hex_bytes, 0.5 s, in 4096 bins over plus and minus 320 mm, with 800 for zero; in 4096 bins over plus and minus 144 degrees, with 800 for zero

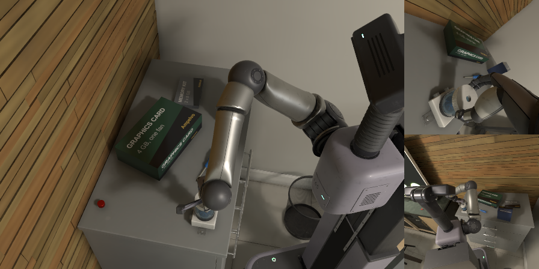R 11 941 558, -1 100 0, -12 0 99, 51, tips 11 6 104, 19 70 106, 5 70 105, -8 36 47. Base. Camera 1048, 0 76 65, 100 -1 0

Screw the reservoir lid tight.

7FC8088088057FDB4B8D98047EE800800800800800800800800800800800800800
